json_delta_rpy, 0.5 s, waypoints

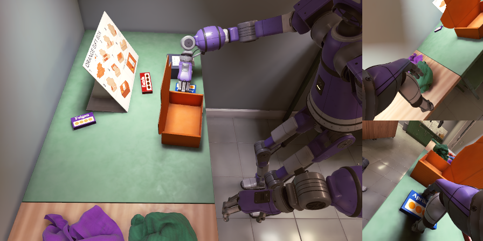R 522 -273 816, 0 0 -100, 22 98 0, 80, tips 15 -1 124, 21 94 126, 4 94 125, -12 94 122. L 470 454 1009, 9 11 -99, -94 35 -5, 76, tips 15 -1 124, 21 -92 125, 4 -93 125, -12 -93 122. Base. Camera 729 719 1773, -12 -63 -77, -99 12 6

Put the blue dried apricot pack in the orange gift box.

{"right": {"position": {"x": 0.5, "y": -0.8, "z": -0.5}, "rotation": {"roll": -0.3, "pitch": -0.3, "yaw": 0.0}, "grip": 0.65, "thumb": {"thumb_x": 0.1, "thumb_y": 10.7, "thumb_z": 0.0}, "index": {"index_x": 0.0, "index_y": -7.4, "index_z": 0.0}, "middle": {"middle_x": 0.0, "middle_y": -9.1, "middle_z": 0.0}, "ring": {"ring_x": 0.0, "ring_y": -7.3, "ring_z": 0.0}}, "left": {"position": {"x": 0.6, "y": -0.8, "z": -0.2}, "rotation": {"roll": -0.1, "pitch": -0.1, "yaw": -0.5}, "thumb": {"thumb_x": 0.2, "thumb_y": -0.8, "thumb_z": -0.1}, "index": {"index_x": 0.0, "index_y": 0.5, "index_z": 0.0}, "middle": {"middle_x": 0.0, "middle_y": 0.5, "middle_z": 0.0}, "ring": {"ring_x": 0.0, "ring_y": 0.3, "ring_z": 0.0}}, "base": {"forward": 0.0, "left": -0.2, "turn_left": 0.0}}
